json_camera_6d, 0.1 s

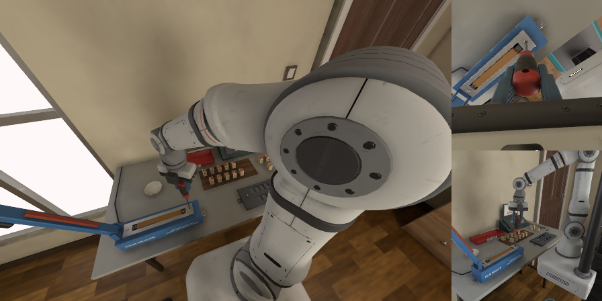R -156 132 550, -2 73 68, 96 19 -19, 31. Base. Camera 724, 0 -74 -67
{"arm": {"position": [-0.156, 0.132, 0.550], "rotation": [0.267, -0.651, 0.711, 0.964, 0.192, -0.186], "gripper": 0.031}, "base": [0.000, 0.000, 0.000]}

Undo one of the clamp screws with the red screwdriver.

{"arm": {"position": [-0.155, 0.132, 0.552], "rotation": [-0.268, -0.657, 0.705, 0.963, -0.174, 0.204], "gripper": 0.000}, "base": [0.000, 0.000, 0.000]}
